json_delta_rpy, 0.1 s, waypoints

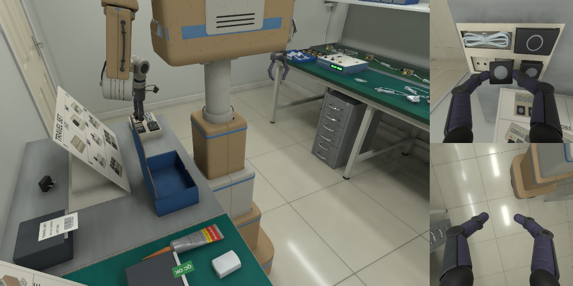R 295 -524 958, -33 12 -94, 25 97 4, 46, tips 0 -31 146, 0 31 146. L 253 278 933, 15 14 -98, -99 -3 -16, 37, tips 0 26 146, 0 -27 146. Base. Camera -838 402 1480, 75 -35 -56, -43 -90 -1

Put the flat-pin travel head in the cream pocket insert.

{"right": {"position": {"x": 0.5, "y": 0.3, "z": 0.3}, "grip": 0.35, "thumb": {"thumb_x": 0.0, "thumb_y": 0.0, "thumb_z": 0.1}, "index": {"index_x": 0.0, "index_y": 0.2, "index_z": 0.0}}, "left": {"position": {"x": 0.8, "y": -3.2, "z": 3.4}, "rotation": {"roll": -9.0, "pitch": -11.4, "yaw": 1.0}, "grip": 0.18, "thumb": {"thumb_x": 0.0, "thumb_y": -10.9, "thumb_z": -2.7}, "index": {"index_x": 0.0, "index_y": 16.1, "index_z": -4.2}}, "base": {"forward": 0.4, "left": 0.3, "turn_left": -0.1}}
